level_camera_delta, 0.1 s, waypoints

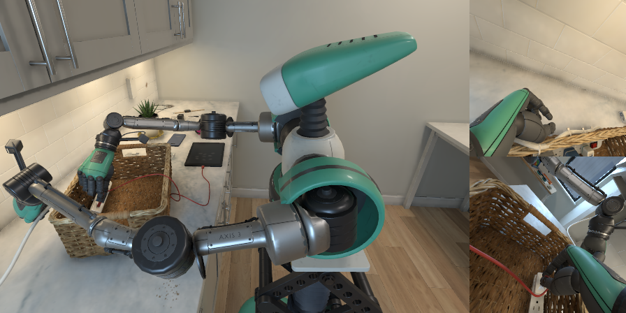R -388 467 627, -16 98 -8, -5 -8 -100, 0, tips 15 41 125, 16 54 126, 6 44 73, -10 40 65, -22 39 58. L -505 447 589, 6 58 81, 87 -43 24, 0, tips 15 -37 124, 16 -57 125, 6 -44 74, -10 -40 66, -22 -39 60. Base. Camera 1494, 0 47 88, 100 -1 0

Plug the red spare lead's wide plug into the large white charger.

R499501500500501500500t500510496i502489496m500500499r500500499l501500499 L500503503501498500501t500500500i500500500m500500498r500500499l499501503 B500500500
